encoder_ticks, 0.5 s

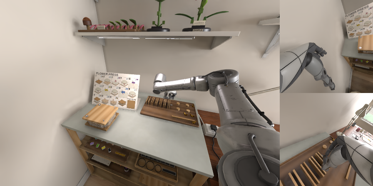R joints 77 74 -91 91 68 -94 151, 657 -577 86, 18 -8 -98, -38 -92 0, 3, tips 18 38 123, 18 65 124, 7 48 70, -11 46 62. L joints 101 84 -70 96 -89 80 -143, 604 301 379, 0 0 -100, -100 0 0, 104, tips 9 10 133, 25 -112 135, 6 -113 135, -11 -113 131. Torso joints 683. Base. Head -27 30. Camera 136 -41 556, 77 -39 -51, -45 -89 0
2920,2890,1010,3078,2821,982,3771,3,18,38,123,18,65,124,7,48,70,-11,46,62,3200,2999,1250,3145,1036,2955,426,104,9,10,133,25,-112,135,6,-113,135,-11,-113,131,683,0,0,2048,1744,2392

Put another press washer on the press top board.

2964,2852,1021,3220,2781,978,3735,0,19,46,120,20,57,120,7,49,68,-11,46,61,3198,3000,1249,3148,1035,2953,428,104,9,10,133,25,-112,135,6,-113,135,-11,-113,131,684,0,0,2048,1744,2392
